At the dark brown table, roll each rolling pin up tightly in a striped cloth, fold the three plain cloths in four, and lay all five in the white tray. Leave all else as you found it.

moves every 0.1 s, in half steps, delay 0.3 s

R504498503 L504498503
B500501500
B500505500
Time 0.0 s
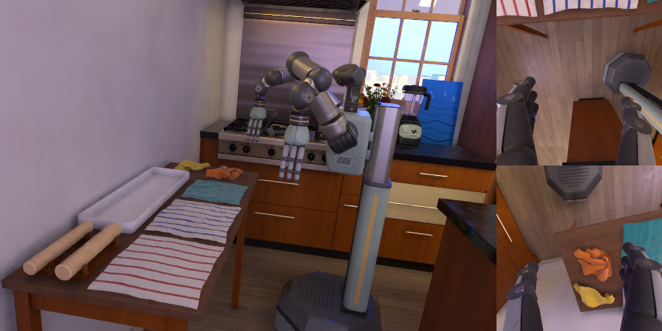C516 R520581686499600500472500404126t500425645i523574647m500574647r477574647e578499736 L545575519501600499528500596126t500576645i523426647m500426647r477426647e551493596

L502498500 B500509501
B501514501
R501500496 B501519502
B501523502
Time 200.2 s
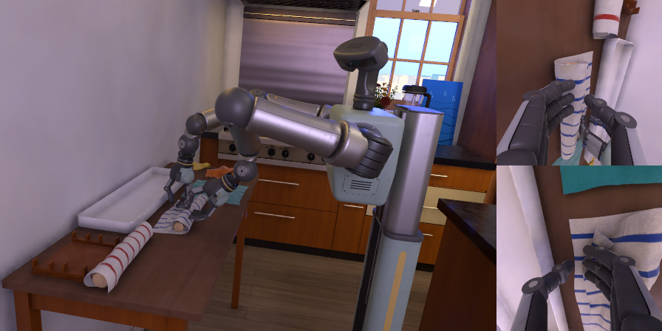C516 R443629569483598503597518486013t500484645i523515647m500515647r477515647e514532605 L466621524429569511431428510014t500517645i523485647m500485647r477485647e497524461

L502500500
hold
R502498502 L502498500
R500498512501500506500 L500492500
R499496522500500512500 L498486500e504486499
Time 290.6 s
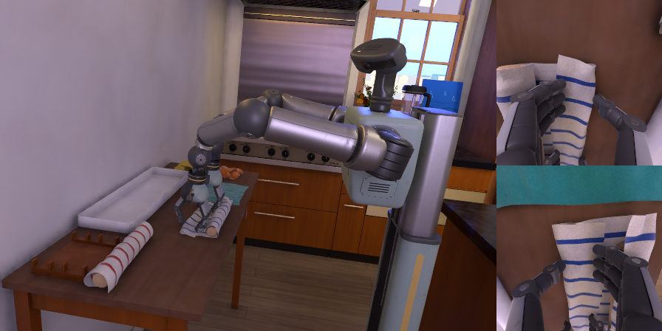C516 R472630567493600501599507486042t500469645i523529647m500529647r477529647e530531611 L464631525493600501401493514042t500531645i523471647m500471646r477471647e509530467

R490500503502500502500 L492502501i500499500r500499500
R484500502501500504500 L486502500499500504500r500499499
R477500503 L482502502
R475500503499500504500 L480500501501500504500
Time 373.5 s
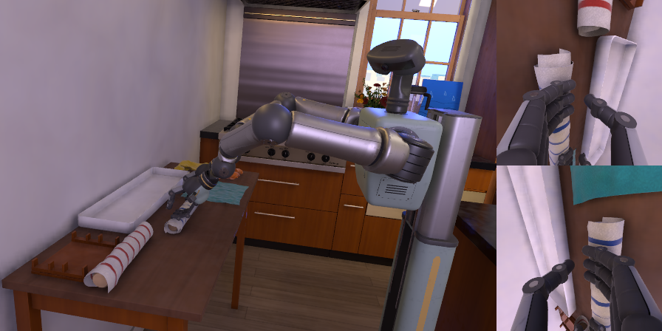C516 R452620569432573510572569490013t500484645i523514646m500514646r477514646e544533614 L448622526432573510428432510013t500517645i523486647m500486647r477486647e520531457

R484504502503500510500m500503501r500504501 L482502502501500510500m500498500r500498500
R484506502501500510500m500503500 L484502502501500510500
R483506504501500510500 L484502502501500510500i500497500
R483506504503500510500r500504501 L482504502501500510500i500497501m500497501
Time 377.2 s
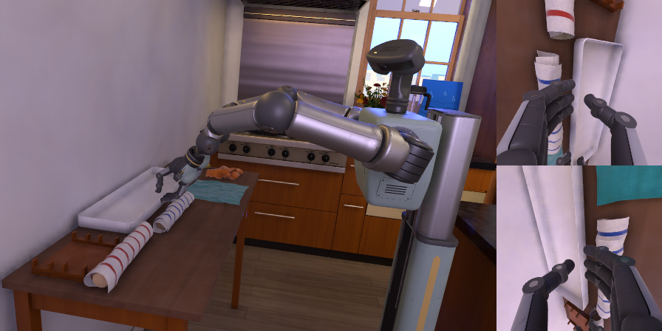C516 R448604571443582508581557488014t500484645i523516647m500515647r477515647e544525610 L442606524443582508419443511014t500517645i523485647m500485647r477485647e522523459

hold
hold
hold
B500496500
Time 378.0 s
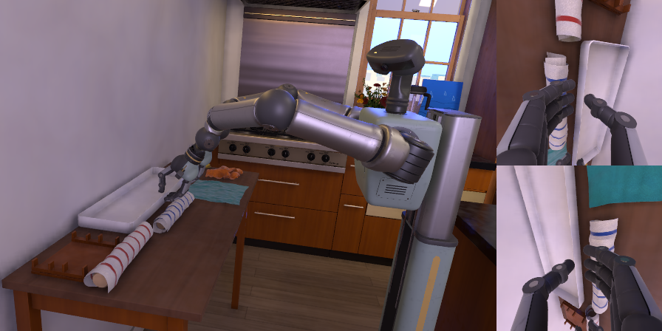C516 R449604572446584508583555488014t500484645i523516647m500515647r477515647e544524613 L443606525446584508417445512014t500517645i523485647m500485647r477485647e522523462

L503498506 B505447500
B505441500
B506437500
B506436500
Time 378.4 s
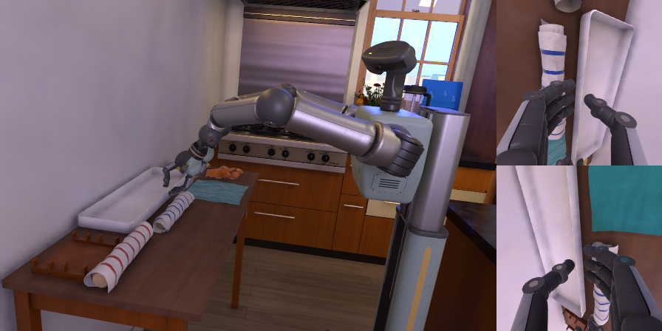C516 R450604592446584508583555488014t500484645i523516647m500515647r477515647e545525631 L444606545446584507417445512014t500517645i523485647m500485647r477485647e523523481

B506436500
B506439500
B506444500
B505450500
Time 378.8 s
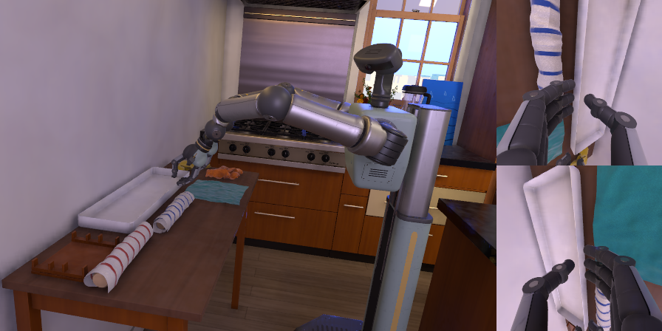C516 R452604620446584508583555488014t500484645i523516647m500515647r477515647e547524659 L445606573446584507417445512014t500517645i523485647m500485647r477485647e525522509

B504458500
B503468500
B502478500
B501489500
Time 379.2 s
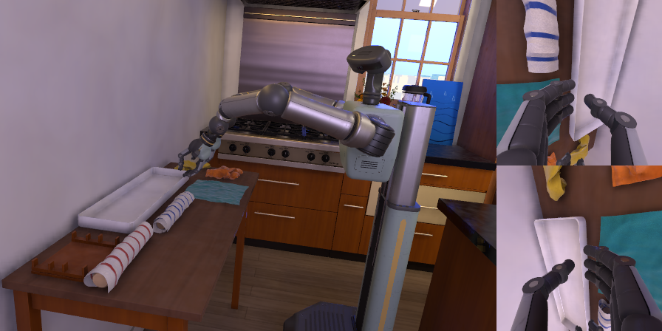C516 R453604643446584507583555488014t500484645i523516647m500515647r477515647e548524682 L447606596446584507417445512014t500517645i523485647m500485647r477485647e526522531

hold
hold
L503498496
hold
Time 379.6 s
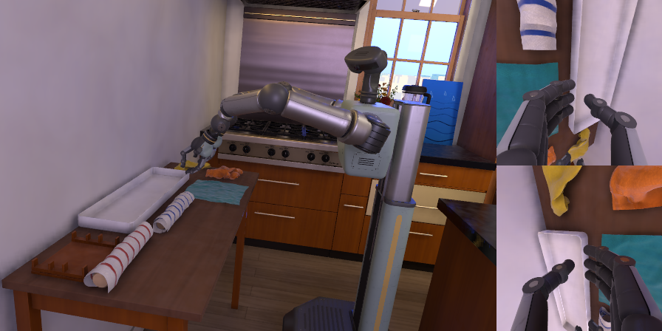C516 R453604649446584508583555488014t500484645i523516647m500515647r477515647e548524688 L447606602446584507417445512014t500517645i523485647m500485647r477485647e526522537

hold
R525510495498500488500t500498500i500501500m500502500r500502500 L524510499498500488500t500502500i500498500m500498500r500498500
R546522486497500477500t500495500i500505500m500505500r500505500 L545522492497500477500t500506500i500494500m500494500r500494500
R553526481498500473500t500491500i500508500m500509500r500508500 L552528489498500473500t500509500i500491500m500491500r500491500
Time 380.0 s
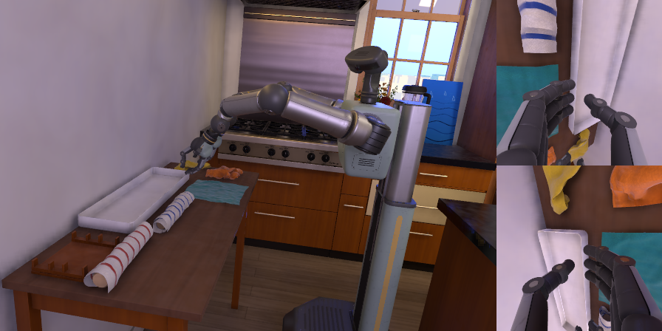C516 R453604648446584508583555488014t500484645i523516647m500515647r477515647e548524688 L447606602446584507417445512014t500517645i523485647m500485647r477485647e526522537

R551528483496500473500t500489500i500511500m500511500r500511500 L550528491498500473500t500511500i500489500m500489500r500489500
R546528486495500475500t500490500i500510500m500510500r500510500 L545526494495500475500t500510500i500491500m500491500r500491500
R543526492497500475500t500493500 L541526495495500477500
R540526491497500477500 L539528497497500477500
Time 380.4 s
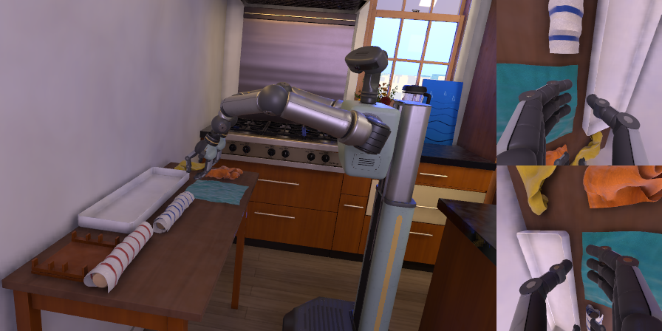C516 R463610645462592505591538487028t500477645i523522647m500522647r477522647e547526686 L457612600462592505408462513029t500524645i523477647m500477647r477477647e526524538

R536526491497500479500 L535528495499500480500
R531526492498500482500 L531526494498502482500
R529526494498500484500 L529526494496500483500
R527526496498500484500 L527526496498500484500
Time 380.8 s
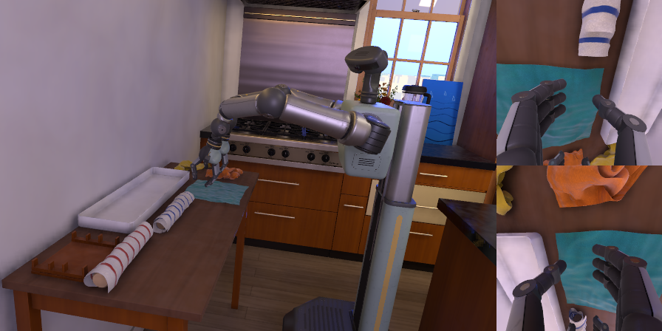C516 R472616643478598503597522486041t500470645i523529647m500529647r477529647e545529683 L465618599478597503403478514041t500530645i523472647m500471647r477471647e525527540

R527526496498500486500 L525526497498500484500
R523524495498500488500 L523526497498500486500
R523524497498500488500e491508475 L522526499498500488500
R518524498500500488500e494502473 L517524496497500490500
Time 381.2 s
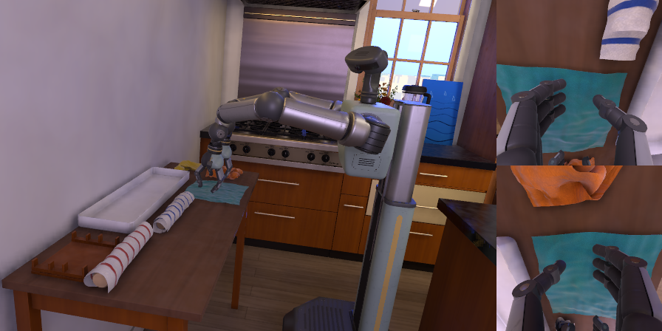C516 R478622642490600501598510486042t500470645i523529647m500529647r477529647e544532681 L471624598491600501401490514042t500531645i523471647m500471647r477471647e524530542

R514520498499500490500e493508475 L515522496499500490500
R510514499e494512483 L510514497
Re497506492
L502498500
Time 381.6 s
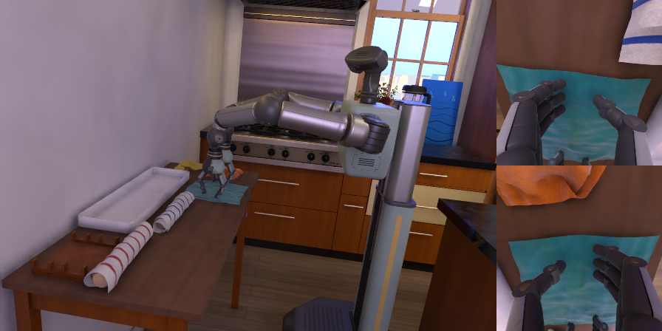C516 R481628641499600500599501486042t500470645i523529647m500529647r477529647e543533677 L475630597499600500401499514042t500531645i523471647m500471647r477471647e524534545

hold
hold
R502504500 L502504498
R502510498 L502508498
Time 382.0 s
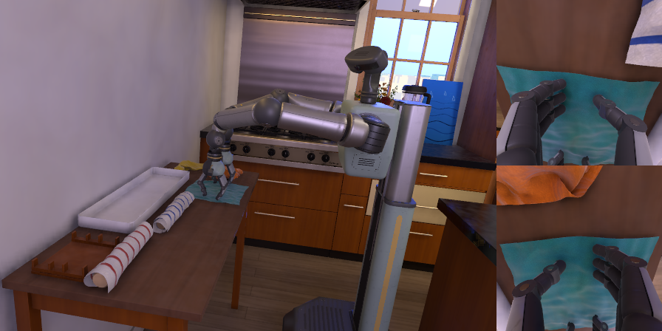C516 R482629641500600500599500486042t500470645i523529647m500529647r477529647e543533677 L475631597500600500401500514042t500531645i523471647m500471647r477471647e523534545

R502512498 L502510500
R502508500 L502508500
hold
hold
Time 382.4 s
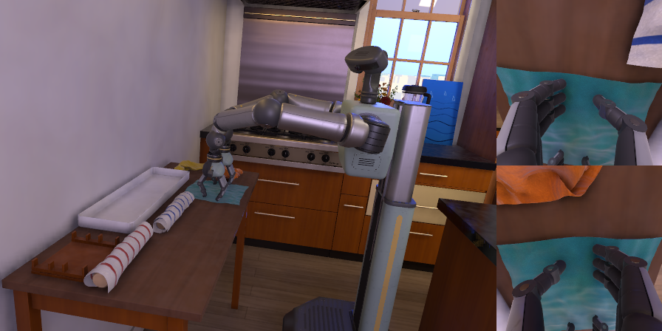C516 R482631641500600500599500486042t500470645i523529647m500529647r477529647e543534677 L475632597500600500401500514042t500531645i523471647m500471647r477471647e523535546

Ri500500499 Li500499500
Rm500500499
Rt500502500i500498500m500497500r500498500 Lt500498500i500501500m500502500r500502500
Rt500505500i500496500m500495500r500494500 Lt500495500i500504500m500505500r500505500
hold
